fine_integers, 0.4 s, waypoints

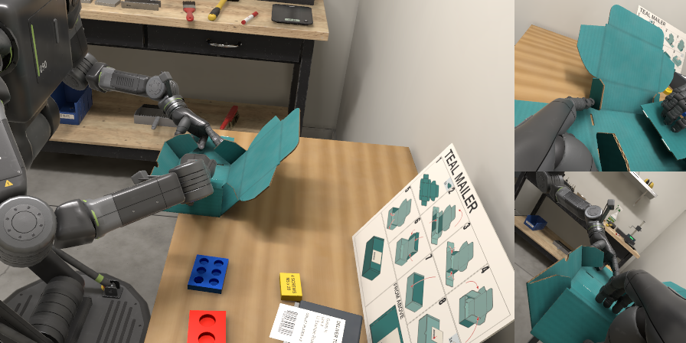R 393 -90 897, -1 38 -93, -7 92 38, 52, tips 15 13 124, 21 79 125, 4 82 127, -12 79 122, -28 81 110. L 370 92 874, 3 -86 -50, -100 -4 2, 96, tips 11 14 122, 24 -127 113, 4 -140 114, -10 -38 59, -20 -35 53. Base. Camera 536 -1087 1637, 0 83 -56, 100 5 8
39322,-8977,89745,-1072,30775,6053,5214,1500,1320,12393,2128,7893,12498,399,8174,12663,-1213,7904,12200,-2770,8105,10958,37048,9175,87420,16302,-15470,9170,9600,1114,1428,12193,2440,-12739,11261,401,-13970,11355,-982,-3759,5893,-2044,-3490,5348,0,0,0

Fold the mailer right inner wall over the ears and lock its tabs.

39254,-8837,89130,-1116,30845,5978,3438,1500,2220,12393,2128,7493,12498,399,7774,12463,-1213,7404,12200,-2770,7605,10958,37023,9001,87153,16213,-15352,9362,9600,1005,1303,12200,2440,-12839,11261,340,-13951,11372,-1016,-3711,5913,-2058,-4091,5594,-4,13,5
